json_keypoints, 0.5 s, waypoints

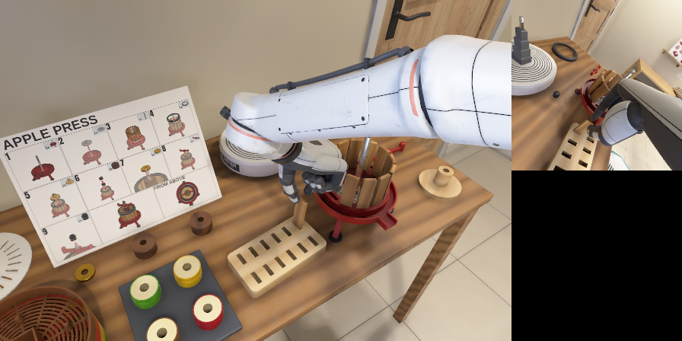R 603 192 144, 1 -1 -100, 45 -89 1, 5, tips 21 48 177, 22 85 178, 9 62 105, -14 57 94, -30 55 84. Base. Camera 95 372 711, 72 -11 -69, -15 -99 0
{"arm": {"points": [601.7, 193.1, 264.3, 597.0, 203.2, 144.2, 608.2, 181.0, 144.4], "thumb": [21.4, 47.6, 176.9], "index": [22.2, 85.1, 178.3], "middle": [8.8, 62.3, 105.2], "ring": [-14.1, 57.2, 93.8], "little": [-30.3, 55.4, 84.2]}, "base": [0.0, 0.0, 0.000]}

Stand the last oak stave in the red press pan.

{"arm": {"points": [605.0, 187.8, 234.4, 599.0, 198.7, 114.4, 610.2, 176.6, 114.4], "thumb": [21.5, 47.7, 176.9], "index": [22.0, 85.7, 178.3], "middle": [8.8, 62.4, 105.3], "ring": [-14.2, 57.3, 93.8], "little": [-29.9, 55.3, 84.3]}, "base": [0.0, -0.1, 0.000]}
